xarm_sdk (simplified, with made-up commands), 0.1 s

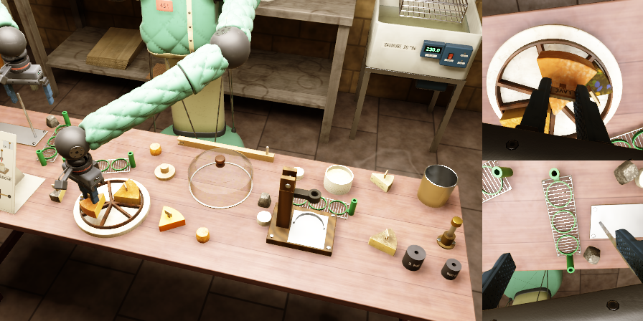R 608 -414 224, 0 0 -100, 0 -100 0, 110. L 914 -154 112, 1 0 -100, -51 -86 0, 26. Base. Camera 1754 325 1093, -72 -4 -69, -6 100 1
right.set_servo_cartesian([607.6, -414.3, 224.4, -179.9, 0.1, 0.0])
right.set_gripper_position(850)
left.set_servo_cartesian([913.7, -154.4, 112.4, -180.0, -0.3, -30.4])
left.set_gripper_position(198)
base.move(0.0, 0.0, 0.0)

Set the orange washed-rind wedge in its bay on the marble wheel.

right.set_servo_cartesian([607.5, -414.4, 224.3, -179.9, 0.1, 0.1])
left.set_servo_cartesian([913.8, -155.3, 104.7, -180.0, -0.3, -30.4])
left.set_gripper_position(182)
base.move(0.0, 0.1, 0.0)
